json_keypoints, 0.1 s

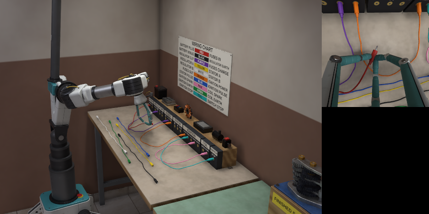R 536 -219 85, 27 -22 -94, -64 -77 0, 4, tips 0 -18 198, 5 1 200, -2 2 199. Base. Camera -430 -2183 997, 44 83 -34, 88 -47 0
{"arm": {"points": [503.0, -192.2, 197.1, 543.4, -209.7, 84.8, 527.8, -228.5, 84.8], "thumb": [0.0, -17.7, 197.9], "index": [5.0, 0.9, 200.0], "middle": [-2.3, 2.1, 199.4]}, "base": [0.0, 0.0, 0.000]}

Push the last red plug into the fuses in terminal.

{"arm": {"points": [549.1, -151.0, 196.4, 596.6, -148.0, 84.5, 581.9, -185.3, 84.4], "thumb": [0.0, -1.0, 192.6], "index": [-21.5, -12.2, 186.5], "middle": [20.2, -12.1, 186.9]}, "base": [0.0, 0.1, 0.000]}
